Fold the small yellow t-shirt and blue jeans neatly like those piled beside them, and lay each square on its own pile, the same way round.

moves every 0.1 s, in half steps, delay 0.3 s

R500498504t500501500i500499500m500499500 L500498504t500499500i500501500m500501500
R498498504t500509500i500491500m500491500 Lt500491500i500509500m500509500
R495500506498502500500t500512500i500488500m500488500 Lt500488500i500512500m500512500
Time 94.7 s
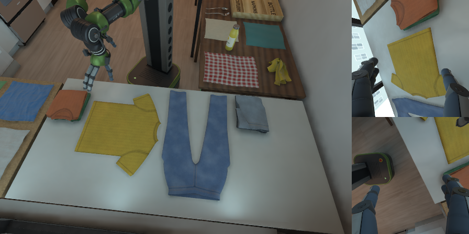C561 R415659433500600500453500412126t500425646i512574647m488574647e402581501 L419658382477588458541548578126t500575645i512426647m488426647e465595469

R491504505498504502500t500511500i500489500m500489500 Lt500489500i500511500m500511500
R489510507496506502500t500510499i500490499m500490499 Lt500489500i500511500m500511500
R485514507496510502500t500511500i500489500m500489500 Lt500489500i500511500m500511500
R483520510494514501500t500511500i500489500m500489500 L499500506498498500500t500489500i500511500m500511500
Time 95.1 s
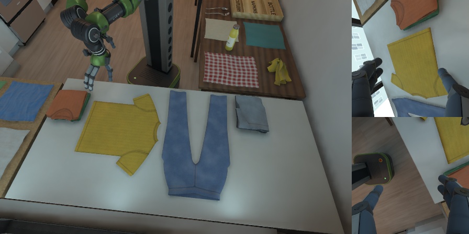C561 R414660433500600500453500412112t500435646i512564647m488564647e402581501 L419658382477588458541548578112t500566646i512436647m488436647e465595469

R479522512494516503500t500512500i500488500m500488500 L499504510498494502500t500489500i500511500m500511500
R475526514492518503500t500511500i500489500m500489500 L499508514498492504500t500489500i500511500m500511500
R470528515491520505500t500511500i500489500m500489500 L500512520497488506500t500489500i500511500m500511500
R468530519491524505500t500511500i500488500m500488500 L500516524495486506500t500489500i500511500m500511500
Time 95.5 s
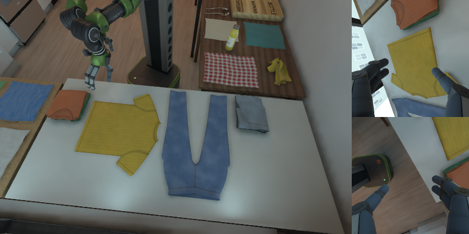C561 R412662433499600497448497415087t500447646i512551647m488551647e400585504 L419658382478588457541548578087t500553646i512448647m488448647e465595469

R468530523489526505500t500511500i500489500m500489500 L499518532495482506500t500489500i500512500m500512500
R465530527490528503500t500509499i500493499m500493499 L500522538495480508500t500495499i500504499m500504499
R463530531490530503500t500503500i500497500m500497500 L502522544495476510500t500484497i500513498m500513498
R463530535490532503500t500509498i500493499m500493499 L503524549495474512500t500496499i500503499m500503499
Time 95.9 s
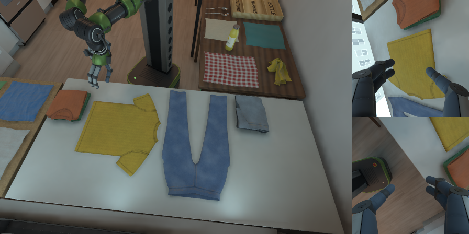C561 R408667435496600494439492421064t500459646i512540647m488540647e398591510 L419660384478586455535550579065t500541646i512460647m488460647e466598472

R462528541487534505500t500518495i500486497m500486497 L505524555495470514500t500486497i500511498m500511498
R464526545488534503500t500499500i500499500m500499500 L506524561495468514500t500505501i500497501m500498501
R463522551488536503500t500494502i500504501m500504501 L510522567497466516500i500497501m500497501
R465518555488538501500 L513520574499464516500
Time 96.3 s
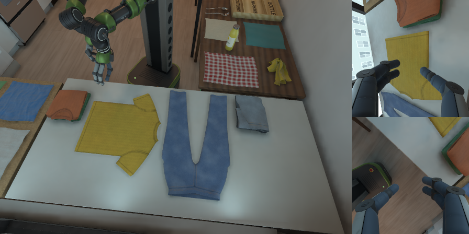C561 R401673440492599488425486435044t500470645i512531646m488531646e396600519 L420664392480584449519554582041t500529644i512470646m488470646e470604480

R464512559488538501500 L517518580500464516500
R466508563490540499500 L518514586500462518500
R470502567490540499500 L522510590502462518500
R473498572488540499500 L525506595504460520500
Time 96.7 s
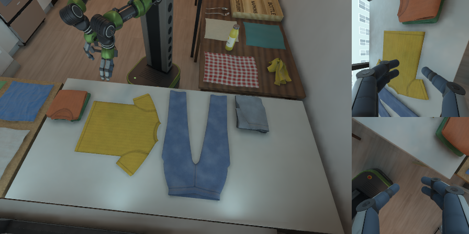C561 R395677448487598484413481454046t500468646i512531647m488531647e394609533 L422668403484581444498556583047t500533645i512469646m488469646e475611492

R477490576488540497500 L527502599506460521500
R479486576488540497500 L528498603508460521500
R483480577490540495500 L530494605510460521500
R485476579490538495500 L532490607512462521500
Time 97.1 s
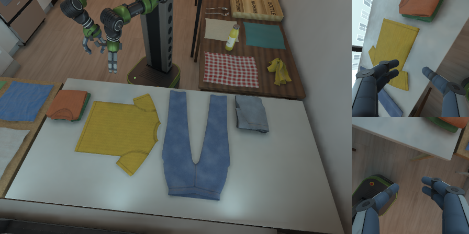C561 R390677459484597481405479476047t500467646i512532647m488532647e394615549 L425670418488581442473553580047t500533645i512468646m488468646e483617507

R489470579491538493500 L532484607514462521500
R493466578489536493500 L532478607516462522500
R495462576491536491500 L532474607516464522500
R497460574491534491500 L532470605516466520500
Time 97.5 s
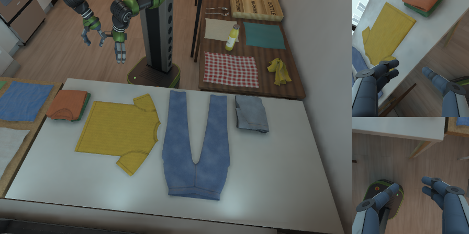C561 R386674472482596479402482500047t500467646i512532647m488532647e395619566 L431669436492583445449544574047t500533645i512468646m488468646e493619522

R499456570491534491500 L530468603518468520500
R502454568491532491500 L529464599520468520500
R504452565491530491500 L527462595520470518500
R506452561493526491500 L526460589518472518500
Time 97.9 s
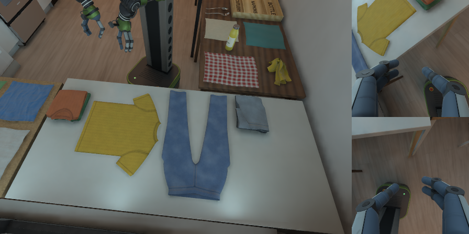C561 R386668483482596477403487519047t500467646i512532647m488532647e399619583 L436666451492586450431532566048t500533645i512468646m488468646e503618536

R507454555493524491500 L522460582519476516500
R507456551493522491500 L521460576519478514500
R506458545495520493500 L518462568517482514500
R506462539495518493500 L516464562515484511500
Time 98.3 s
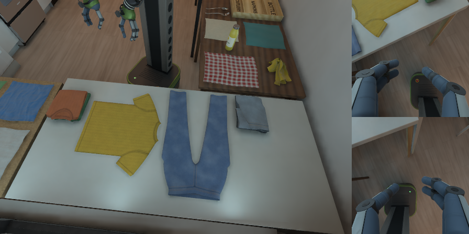C561 R386660494483595475407493537047t500467646i512532647m488532647e403617596 L440659468491591459418516555048t500533645i512468646m488468646e513615548

R507466531495516493500 L513468551513486509500
R506472527496512496500 L512472543511488507500
R504478520498508496500 L509478531509490507500
R503484514498506498500 L506484523508494505500
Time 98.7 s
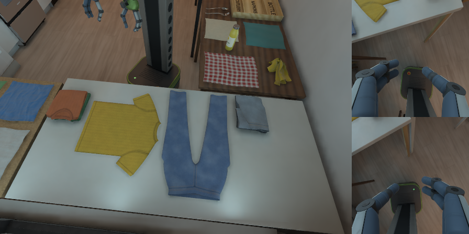C561 R387652503485595474413500549047t500467646i512532647m488532647e407615606 L444652481487594468411503545048t500533645i512468646m488468646e520611556

hold
L501496506
R500498500 L500498502
hold
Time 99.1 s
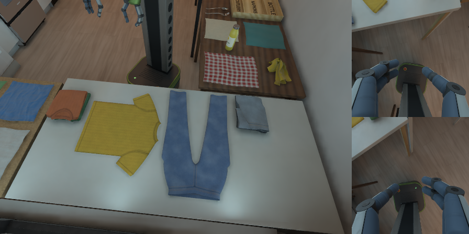C561 R388649506486595473415502553047t500467646i512532647m488532647e409613610 L445649487486595472408498540048t500533645i512468646m488468646e524608560

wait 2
B505501503
B513502507
B523504512
B531506516
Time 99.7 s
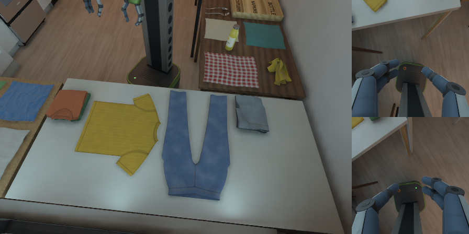C561 R388648506485595473416502554047t500467646i512532647m488532647e409613611 L445648487486595473408498540048t500533645i512468646m488468646e525608560

B540508520
B547509524
B552510528
B557511531
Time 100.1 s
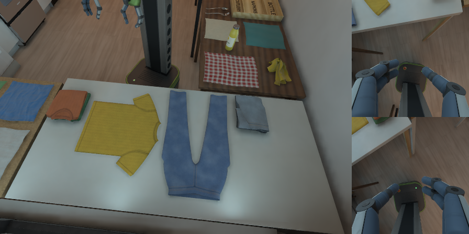C561 R388648497486595472414503551047t500467646i512532647m488532647e405613601 L445648480486595472407498537048t500533645i512468646m488468646e522608554

B561512532
B564513534
B566513535
B567513535
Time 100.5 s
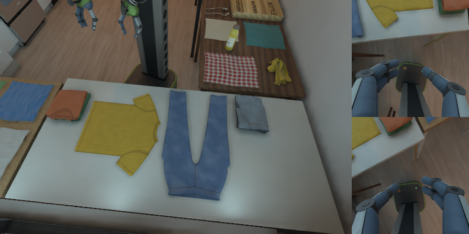C561 R387648469489595471410503544047t500467646i512532647m488532647e397613576 L446648457489595471404498529048t500533645i512468646m488468646e517608538

B566513535
B563513534
B560512532
B556511529
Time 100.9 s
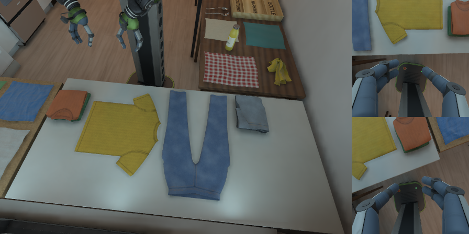C561 R390648440491595470407503536047t500467646i512532647m488532647e388613542 L449648433491595470402498521048t500533645i512468646m488468646e512608517

B551510527
B544508524
B536507520
B528505515
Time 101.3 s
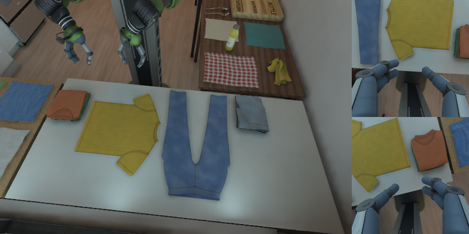C561 R396649404494595470403502525047t500467646i512532647m488532647e384613510 L456648403495595470401498510048t500533645i512468646m488468646e510608497

B520504510
B512502506
hold
hold
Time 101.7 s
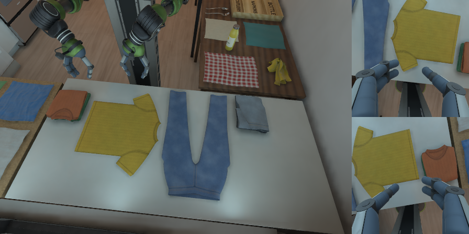C561 R402649385496595470402502520047t500467646i512532647m488532647e383612491 L462649387496595470400498504048t500533645i512468646m488468646e509607485

hold
hold
hold
hold
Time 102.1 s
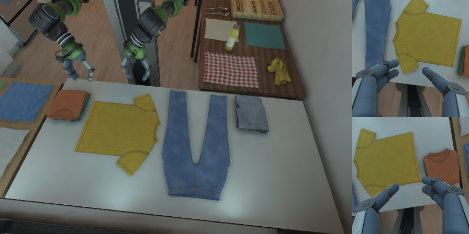C561 R403648381497595469402502518047t500467646i512532647m488532647e383612487 L463648385497595470400498503048t500533645i512468646m488468646e509607483

R500504498 L500504498
R500512500e500512500 L500512500e500512500
R500528502e500528500 L500528502e500528500
R500544502e500544500 L500544502e500544500
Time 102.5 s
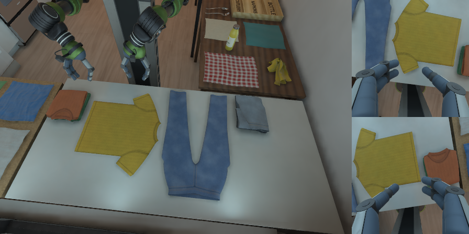C561 R403648382497595469402502518047t500467646i512532647m488532647e383613487 L463648385497595469400498503048t500533645i512468646m488468646e509608483

R500558502e500550502 L500558502e500550502
R500562500e500552502 L500562500e500552502
R500558500e500552502 L500558500e500552500
R500556500e500552500 L500556500e500552500
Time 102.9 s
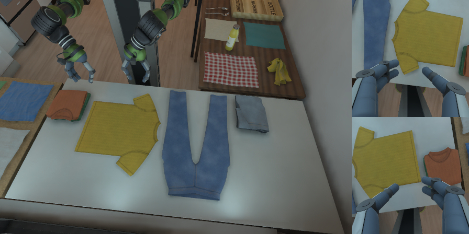C561 R403653382497595469402502519047t500467646i512532647m488532647e383616487 L463652385497595469400498503048t500533645i512468646m488468646e509611483

R500552502e500552500 L500552500e500552500
R500550502e500552500 L500550500e500552500
R500550500e500552500 L500548500e500552500
R500550500e500552498 L500550500e500552500
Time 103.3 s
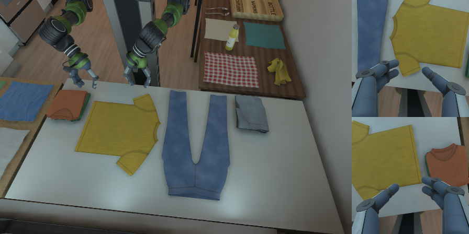C561 R403661382497595469402503519047t500467646i512532647m488532647e383625487 L463661385497595469400498503048t500533645i512468646m488468646e509620483

R500550500e500552498 L500550500e500552500
R500544500e500554498 L500544500e500552500
R500530500e500546498 L500530502e500546498
hold
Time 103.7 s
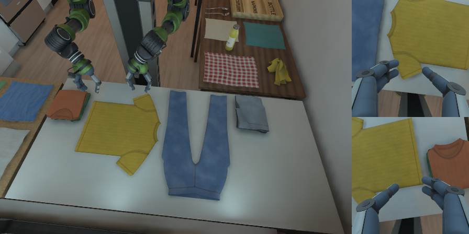C561 R403671382497595469402503519047t500467646i512532647m488532647e383634487 L463671385497595469400498503048t500533645i512468646m488468646e509629483

hold
hold
hold
R500504502 L500504500
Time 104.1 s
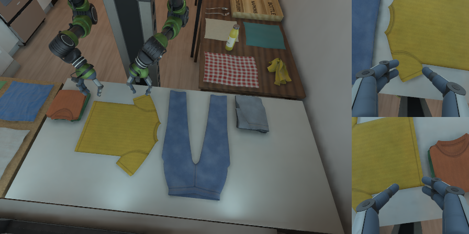C561 R403677382497595469402502518047t500467646i512532647m488532647e383642487 L463677386497595469400498503048t500533645i512468646m488468646e509637483

R500506502502500500500 L500506502502500500500
R500512502504500500500 L499512506504500500500
R500516502508500499500 L501516510506500499500
R500522504510500499500 L501522512508500499500
R497526506510500499500 L501526514512500499500
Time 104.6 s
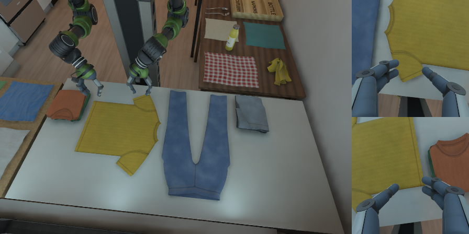C561 R403678382497595469402502518047t500467646i512532647m488532647e383642487 L463678386497595470400498503048t500533645i512468646m488468646e509637483

R497532506512500499500 L500532516512500499500
R497534506514500499500 L500534518514498499500
R497536506514500497500 L500538520514498499500
R499538506514500497500 L502538520516498500500
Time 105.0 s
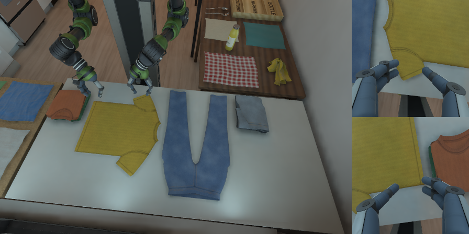C561 R403681383497597474402502519047t500467646i512532647m488532647e383642485 L463681388497597474400498503048t500533645i512468646m488468646e509637483

R499538508516500498500 L502540520516500498500
R499540508516500500500 L502540522516500498500
R497538508516498500500 L500538522514500497500
R497536506514498499500 L500536520514500499500
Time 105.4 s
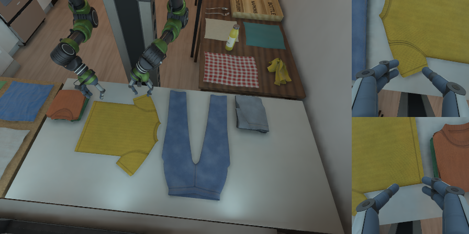C561 R402686384498598481402502519047t500467646i512532647m488532647e384643483 L463686390498598481400498502048t500533645i512468646m488468646e509637482

R497534506514500497500 L500534518514500499500
R499532506512500497500 L502532516512498499500
R499528506512500499500 L500528516512498499500
R500522504510500499500 L501522512
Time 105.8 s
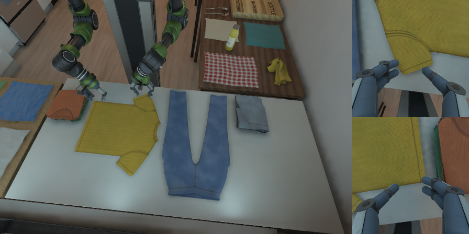C561 R402694385499600491402500518047t500467646i512532647m488532647e385644479 L463694395499600491400499502048t500533645i512468646m488468646e509638481

R500516504 L499516510506500499500
R500512502 L499512506504500500500
R500506502502500500500
L502502502502500500500
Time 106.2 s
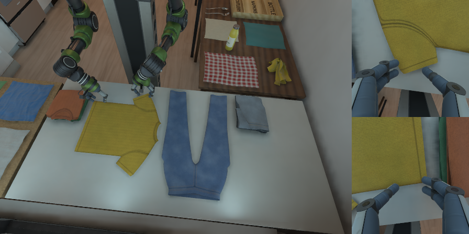C561 R402699386500600498402500518047t500467646i512532647m488532647e385645476 L464699397500600498400500501048t500533645i512468646m488468646e508638480

hold
hold
L500500500
hold
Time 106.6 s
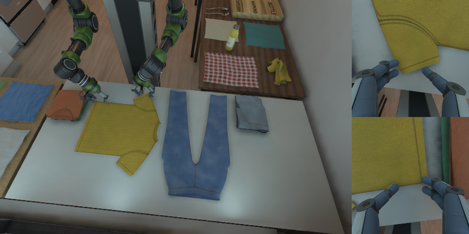C561 R402700386500600500402500518047t500467646i512532647m488532647e385645476 L463700398500600500400500501048t500533645i512468646m488468646e508639480

R500500500
R498502500 L500502502
R498506500 L500506502
R498510502 L500510502
R498514502 L498514502
R498516502 L498516502
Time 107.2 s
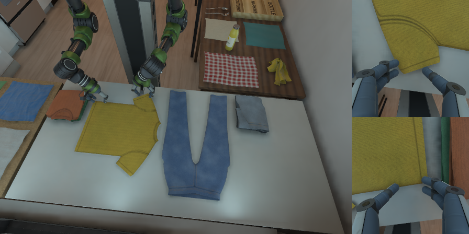C561 R402700386500600500402500518047t500467646i512532647m488532647e385645476 L464700398500600500400500501048t500533645i512468646m488468646e508639480

R496516502 L500516504
R496516502 L500516504
R498512502 L500512502
R498510500 L500510502
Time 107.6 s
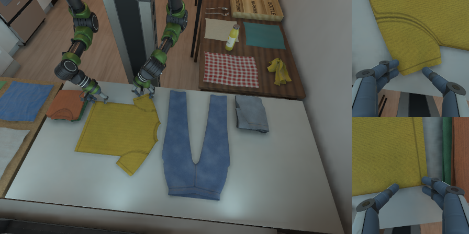C561 R401703386500600500402500518047t500467646i512532647m488532647e385645476 L463703398500600500400500501048t500533645i512468646m488468646e508639479

hold
L500504502
Ri500501500
Rt500499499
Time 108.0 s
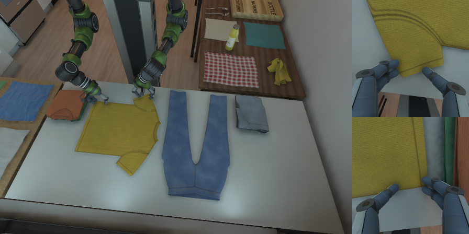C561 R401705386500600500402500518047t500467646i512531647m488532647e385645476 L463705398500600500400500501047t500533645i512468646m488468646e508639479

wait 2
Ri500502501 Lt500500501
Ri500501501
R502504500t500509499i500494500m500493499 Lt500491499i500507499m500507499
R504504500t500519495i500486497m500485496 Lt500482495i500514497m500514497
R506504501t500529490i500477494m500477493 Lt500471489i500523494m500523494
R508504499t500529488i500475492m500476492 L500504500t500471487i500524492m500524492
R508502499t500518493i500482495m500483495 Lt500482493i500517495m500517495
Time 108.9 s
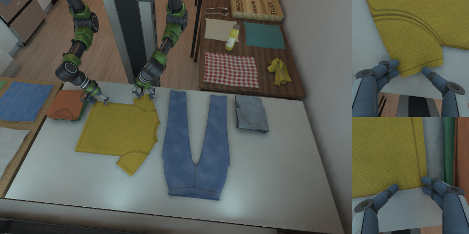C561 R401705386500600500402500518046t500468645i512531646m488531647e385645476 L463705399500600500400500501045t500532645i512469646m488469646e508639480

R508500499t500505501i500493499m500493500 Lt500497501i500506500m500506500
R508500499t500498505i500498502m500499503 Lt500506507i500499504m500499504
Rt500496504i500500501m500501502 Lt500507506i500497503m500497503
R506500499t500493504i500502502m500503502 Lt500508506i500495503m500495503
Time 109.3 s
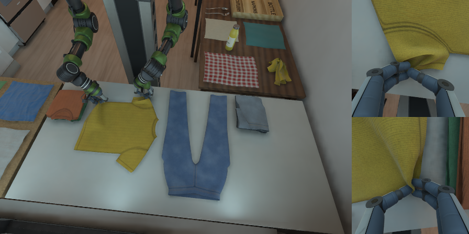C561 R402706386500600500402500518000t500496636i512509641m488508640e385646475 L463706399500600500400500501000t500501634i512493640m488493640e508639479

R508500501t500491504i500505502m500506502 Lt500509505i500493503m500493503
R508500499t500490505i500507503m500507503 Lt500510504i500492503m500492503
R508500499t500493503i500505502m500504502 Lt500506503i500496502m500496502
R506502499t500502500i500498500m500497500 Lt500506503i500498502m500499501
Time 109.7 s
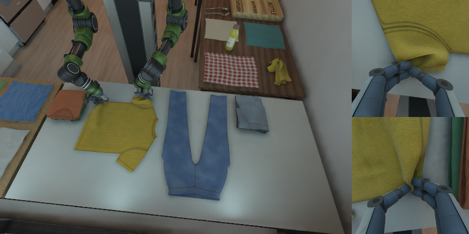C561 R403705386500600500402500518001t500492641i512510643m488509643e384646475 L463706399500600500400500501000t500508641i512491643m488491644e508639479

R506504501t500512495i500490497m500489496 Lt500499500i500502500m500503499
R506504501t500522489i500482493m500481492 Lt500489495i500510496m500512495
R508502499t500524486i500479491m500479490 Lt500478488i500519491m500520491
Rt500520488i500482492m500483492 Lt500475485i500521490m500521490
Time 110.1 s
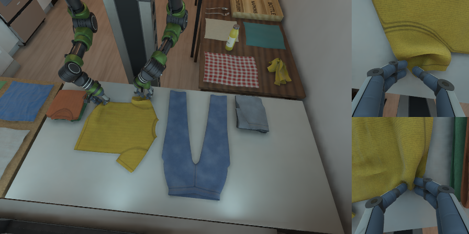C561 R405705386500600500402500518012t500485644i512514645m488515646e384646475 L463705399500600500400500501010t500512644i512486646m488485646e508639479

R506500499t500519489 Lt500482490
Li500514494m500514494
Rm500483492 Lm500514494
Li500514493
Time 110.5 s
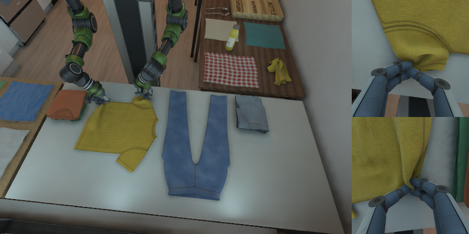C561 R406705386500600500402500518000t500494640i512507643m488506643e384646475 L463706399500600500400500501000t500500638i512496642m488496642e508639479

Rt500520489i500483492 Lt500485491i500515492m500515492
Rt500520488
hold
Ri500482491
Lm500515492
R500500502 L500498500
R498498502 L500494500
R496494500 L500486498
R496490500 L500480498
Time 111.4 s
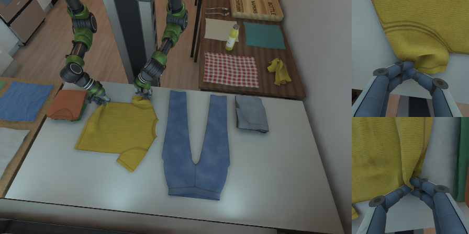C561 R406705385500600500402500518000t500494641i512506644m488506644e383646474 L463706399500600500400500501000t500498638i512498642m488498642e508639479

R494486497m500483491 L500476498
R494486499 L500474498t500485490i500515492
R494486499 L500476498t500509507i500496504m500496504
R496490500 L500482500t500508507i500497504m500497504
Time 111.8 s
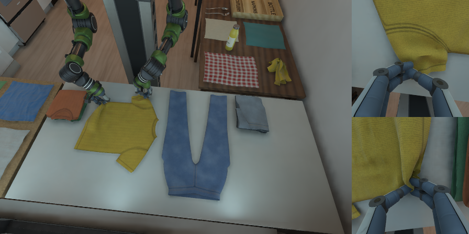C561 R406704385500600500402500518000t500494641i512506644m488506644e384646474 L463703398500600500400500501000t500498639i512498642m488498642e508639479

R498492500 L500488500t500506506i500499503m500499503
Lt500498499i500504498m500504498
Lt500484491i500515493m500515493
Lt500489494i500510495m500510495
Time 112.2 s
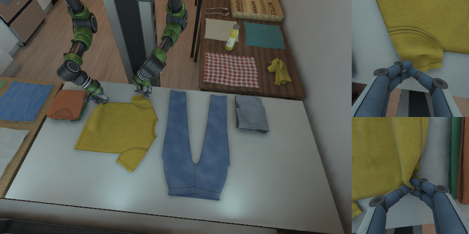C561 R405702385500600500402500518000t500494641i512506644m488506644e384646474 L463700398500600500400500501000t500503643i512495646m488495646e508639479

Lt500497499i500504499m500504499
Lt500502501i500500501m500501500
Lt500505502i500497501m500497501
Lt500517503i500485502m500485502
Lt500528502i500477501m500477501
